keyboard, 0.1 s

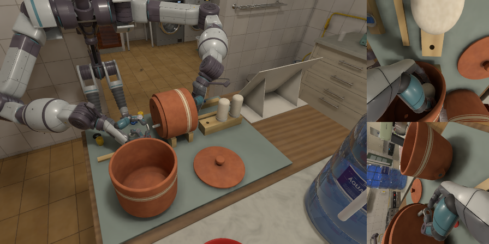R -132 547 611, 90 1 43, 33 60 -73, 11, tips 24 35 133, 26 78 136, 9 55 84. L 11 535 667, -56 17 -81, 12 -95 -28, 42, tips 22 -27 153, 30 -88 154, 6 -89 154. Base. Camera 656, 1 64 77, 100 -2 0

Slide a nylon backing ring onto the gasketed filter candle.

R> d2 r1 s1 x3 L> x15
